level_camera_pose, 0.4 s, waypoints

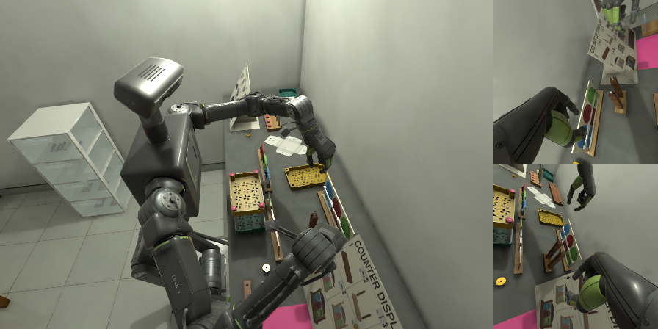R 136 638 312, 0 100 0, 57 0 82, 15, tips 16 24 123, 16 64 124, 6 43 73, -10 41 65, -22 39 59. L 197 629 613, 0 100 1, -71 -1 70, 15, tips 16 -24 124, 16 -64 124, 6 -44 73, -10 -40 65, -21 -39 59. Base. Camera 925, -6 69 72, 100 8 0
R534659328500600500557500582015t500500500i500500500m500500500r500500500l500500500 L549657403500600501429499570015t500500500i500500500m500500500r500500500l500500500 B500500500

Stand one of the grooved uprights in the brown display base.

R542663328501600499516501599019t499499501i498507502m500500501r500500501l500500501 L546667386500600500465500594019t499501501i499494501m500500501r500500501l500500501
